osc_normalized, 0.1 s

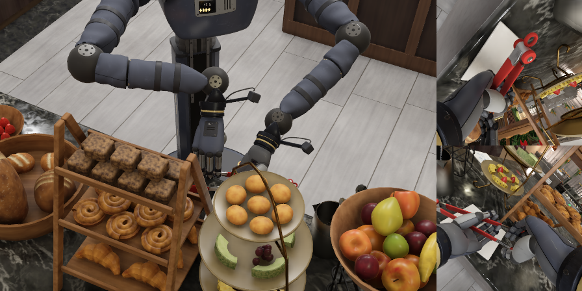R 567 -131 156, 5 3 -100, 90 -43 3, 26, tips 15 26 124, 21 67 125, 4 68 125, -13 68 122, -28 70 109. L 653 -92 143, 67 -72 18, -7 19 98, 0, tips 14 -45 121, 21 -52 125, 4 -52 124, -12 -64 121, -28 -55 109. Camera 1524 -438 1249, -67 22 -71, 30 95 1

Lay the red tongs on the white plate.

[0.004, 0.002, -0.029, 0.005, -0.003, 0.001, 0.46, 0.000, 0.000, 0.000, 0.000, 0.000, 0.000, 0.000, 0.000, 0.000, 0.000, 0.000, 0.000, 0.000, 0.000, 0.000, 0.000, 0.000, 0.000, 0.000, 0.000, 0.000, 1.00, -0.004, 0.047, 0.019, 0.003, -0.022, 0.009, 0.000, -0.014, 0.010, 0.000, 0.000, 0.000, 0.000, 0.000, 0.000]
